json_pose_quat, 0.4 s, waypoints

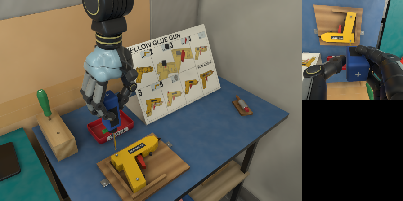R 698 -42 989, 2 8 -100, 9 99 8, 36, tips 0 -26 175, 30 16 176, 0 33 179, -30 18 177. Camera 233 230 1407, 59 -53 -60, -67 -74 -1
{"arm": {"position": [0.698, -0.042, 0.989], "rotation": [0.008, 0.047, 0.998, 0.042], "gripper": 0.036, "thumb": [0.000, -0.026, 0.175], "index": [0.030, 0.016, 0.176], "middle": [0.000, 0.033, 0.179], "ring": [-0.030, 0.018, 0.177]}}

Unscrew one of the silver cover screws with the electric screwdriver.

{"arm": {"position": [0.693, -0.042, 0.984], "rotation": [0.004, 0.047, 0.998, 0.048], "gripper": 0.021, "thumb": [0.000, -0.007, 0.167], "index": [0.030, 0.015, 0.176], "middle": [0.000, 0.009, 0.171], "ring": [-0.030, 0.015, 0.176]}}
